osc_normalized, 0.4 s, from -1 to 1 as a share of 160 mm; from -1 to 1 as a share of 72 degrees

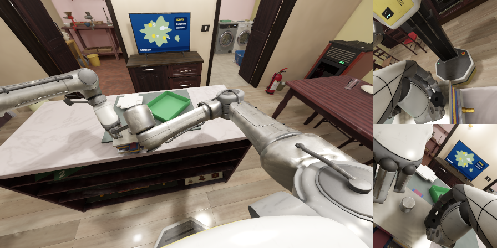R 577 29 124, 15 -1 -99, 99 -5 15, 25, tips 16 32 133, 25 74 135, 7 72 134, -11 44 69. L 590 164 125, 16 -1 -99, 92 38 14, 28, tips 14 -26 134, 25 -70 135, 7 -69 134, -11 -43 70. Base. Head -19 46. Camera 134 -25 569, 66 -22 -72, -32 -95 0

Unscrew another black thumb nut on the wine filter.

[-0.001, 0.002, -0.004, -0.095, 0.008, 0.589, 0.82, 0.007, 0.054, -0.029, -0.006, -0.042, -0.018, -0.003, -0.035, -0.012, 0.000, 0.000, -0.029, 0.002, 0.001, -0.002, -0.086, 0.007, 0.583, 0.80, 0.016, -0.119, -0.071, -0.010, 0.069, -0.030, -0.003, 0.062, -0.032, 0.000, 0.000, -0.025, 0.000, 0.000, 0.000, 0.000, 0.000]
